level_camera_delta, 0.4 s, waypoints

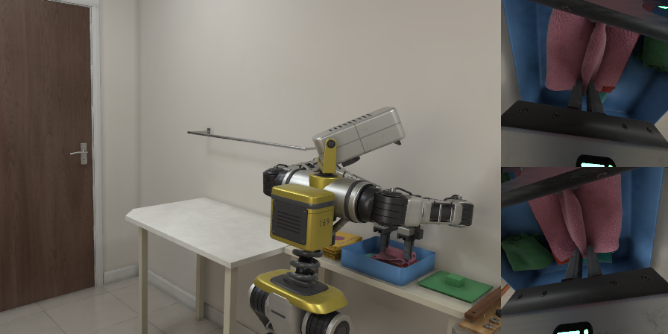R 630 587 1647, -1 100 0, 74 0 67, 10. L 561 586 1723, 0 100 -1, -74 -1 -67, 9. Base. Camera 649, 1 16 99, 100 -4 0

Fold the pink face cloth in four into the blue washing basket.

R500478499500500500497 L500478501501500500497 B500500500
